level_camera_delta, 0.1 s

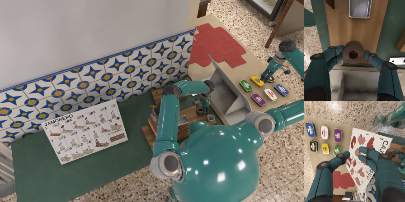R 642 991 845, -1 100 0, -78 -1 -63, 20, tips 0 -19 145, 12 18 147, -12 18 146. L 299 1231 788, -2 100 -2, -42 1 91, 45, tips 0 30 145, 12 -31 146, -12 -32 146. Base. Camera 1336, -1 82 57, 100 1 0

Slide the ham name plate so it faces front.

R500500500500500500501i500500500m500500500 L500510500500500500485t500475491i500521494m500522494
